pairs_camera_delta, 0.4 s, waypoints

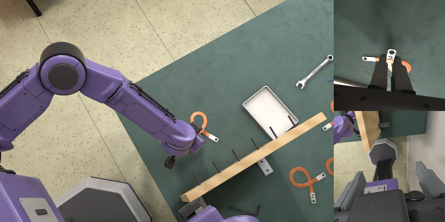R 65 196 511, 1 25 97, 58 79 -21, 94. L 88 79 1063, 28 5 96, -72 -65 25, 13. Camera 1094, -1 -26 -97

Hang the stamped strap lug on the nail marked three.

R: position x=-1 y=-1 z=+0 rotation rx=+0.0 ry=+0.1 rz=+0.0 | L: position x=+1 y=-15 z=-77 rotation rx=-22.7 ry=+3.8 rz=-15.7 grip=-13
